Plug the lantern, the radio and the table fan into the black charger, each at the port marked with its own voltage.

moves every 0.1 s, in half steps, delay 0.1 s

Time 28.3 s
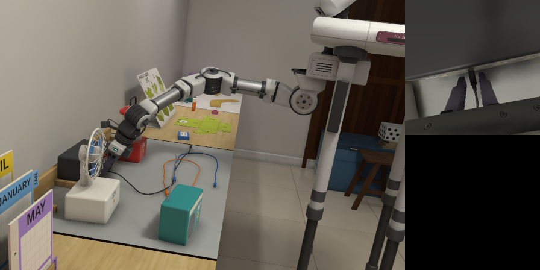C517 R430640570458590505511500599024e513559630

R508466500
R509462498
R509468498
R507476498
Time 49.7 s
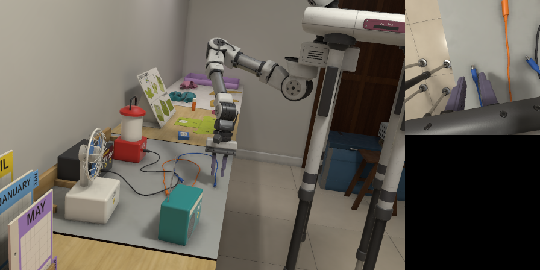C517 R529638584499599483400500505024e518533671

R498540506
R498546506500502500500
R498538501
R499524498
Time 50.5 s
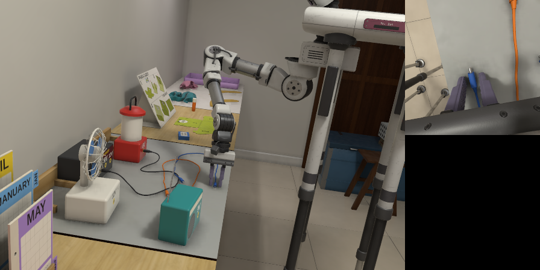C517 R529648585499599483400500506024e515541669

hold
hold
hold
hold
hold
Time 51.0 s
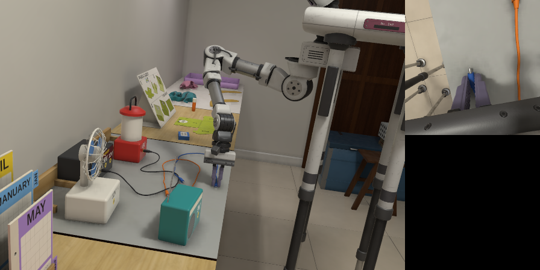C517 R529648585500599483400501506010e515541669

hold
R494494498
R495478496
R499456489498506501500e507478504
R499444481498514499500e506474500
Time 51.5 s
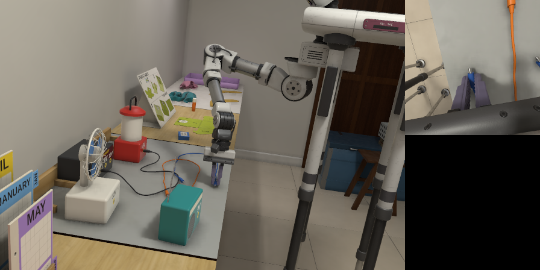C517 R529645584499599483400500506010e516540669

R500448465500524500500e497480481
R500462450500532500500e488490461
R499474444500538500500
R499482444498538499500
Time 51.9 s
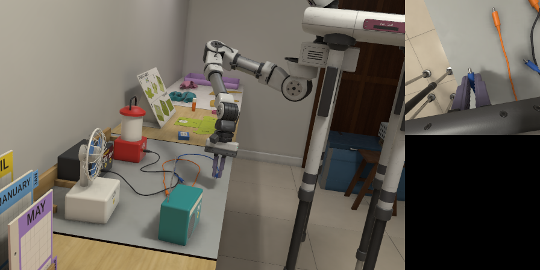C517 R528636576496599483403500525010e515536666

R499490444498538499500
R499498446498538501500
R499500444499538502500
R499502444500538500500
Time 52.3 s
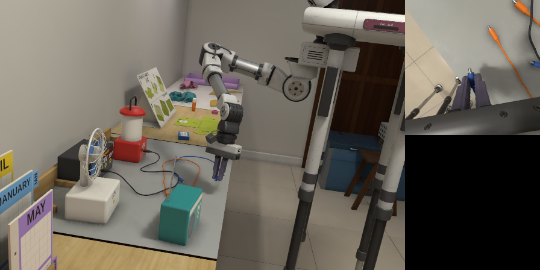C517 R528634564491598485414500551010e512538654

R501500446498538499500
R501500446498538499500
R501500446500538500500
R501502444500538500500
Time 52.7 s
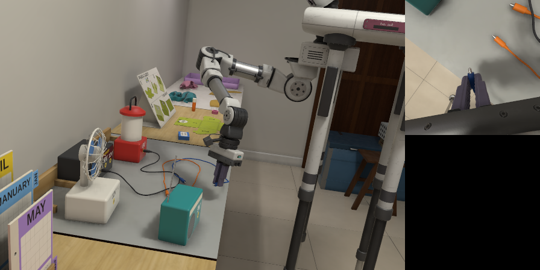C517 R528634553487598488432500573010e510541641

R501502446498538501500
R503502447498538501500
R503500447498538499500
R503500447500538500500
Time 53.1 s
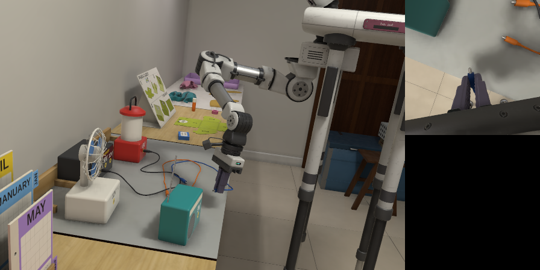C517 R528635541484598492455500589010e510544627

R503502447500538500500
R503502445498538499500
R503502447498538499500
R503500447500538500500
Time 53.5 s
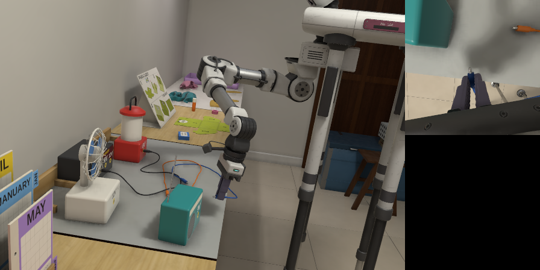C517 R529635530483598497482500598010e512547614

R501502446500538500500
R499504446498538499500
R495504451498534501500
R495504457499528502500
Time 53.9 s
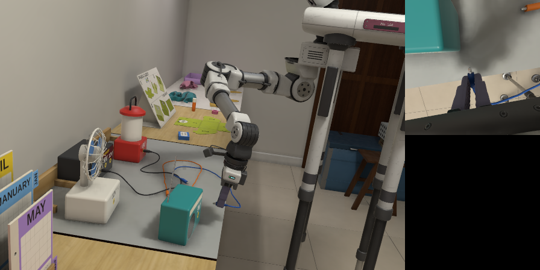C517 R529636519483599502510500599010e516550602

R497504468500522500500
R496504476498516499500
hold
hold
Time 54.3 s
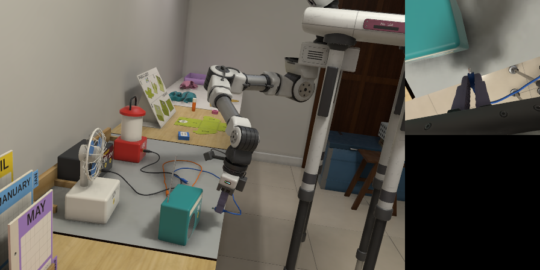C517 R528637512483598504525500597010e519553595

R500500500500500500500
hold
R499500498
R493504490
R485508481
